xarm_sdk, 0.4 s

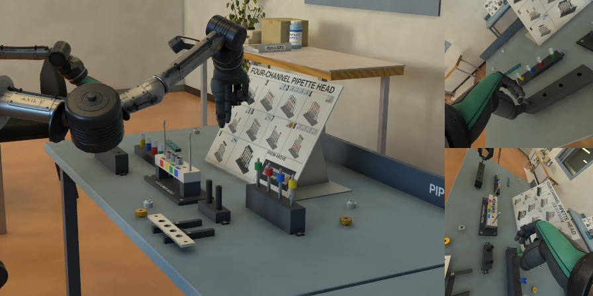R 612 -210 220, 1 1 -100, 49 87 1, 33, tips 15 23 124, 24 71 125, 6 71 125, -10 40 66, -22 39 60. L 509 373 110, 1 0 -100, -100 -1 -1, 14, tips 15 -30 125, 24 -58 126, 7 -59 126, -10 -41 61, -21 -40 55. Base. Camera -50 -1624 548, 41 88 -24, 91 -42 0
right.set_servo_cartesian([611.9, -210.2, 219.8, 179.6, 0.1, 150.6])
right.set_gripper_position(290)
right.move_thumb(15.1, 23.1, 124.1)
right.move_index(23.6, 71.0, 125.4)
right.move_middle(6.0, 70.8, 125.3)
right.move_ring(-9.9, 40.3, 66.2)
right.move_little(-21.5, 39.2, 60.0)
left.set_servo_cartesian([508.6, 373.2, 109.8, -179.7, 0.0, -89.6])
left.set_gripper_position(123)
left.move_thumb(15.0, -29.9, 124.6)
left.move_index(23.8, -58.4, 125.9)
left.move_middle(6.7, -59.2, 126.0)
left.move_ring(-9.9, -41.1, 60.7)
left.move_little(-21.4, -40.2, 55.3)
base.move(0.0, 0.0, 0.0)

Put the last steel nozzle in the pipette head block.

right.set_servo_cartesian([611.9, -210.2, 219.6, 179.6, 0.1, 150.6])
right.set_gripper_position(293)
right.move_thumb(14.4, 22.9, 124.1)
right.move_index(23.8, 70.3, 125.6)
right.move_middle(6.0, 71.0, 125.4)
right.move_ring(-10.7, 40.4, 66.2)
right.move_little(-20.6, 38.6, 59.4)
left.set_servo_cartesian([514.4, 342.7, 169.5, -179.6, 0.0, -90.3])
left.set_gripper_position(0)
left.move_thumb(15.2, -36.1, 123.0)
left.move_index(23.2, -55.9, 125.1)
left.move_middle(6.6, -56.1, 125.7)
left.move_ring(-10.0, -41.2, 60.4)
left.move_little(-21.0, -40.3, 55.4)
base.move(0.1, 0.0, 0.0)
